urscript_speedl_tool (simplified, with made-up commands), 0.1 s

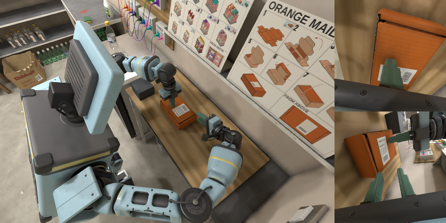R 158 697 437, -51 35 79, -19 -94 29, 30. L 23 738 548, 14 97 -20, 83 -1 56, 0. Base. Camera 1713, -1 83 56, 100 1 0

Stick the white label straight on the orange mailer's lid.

right: speedl(in_tool([0.000, 0.000, 0.000, 0.00, 0.00, 0.00]), a=5)
right: rq_move(187)
left: speedl(in_tool([0.006, -0.002, 0.030, 0.00, 0.00, 0.00]), a=5)
left: rq_move(255)
set_base([0.000, 0.000, 0.00])
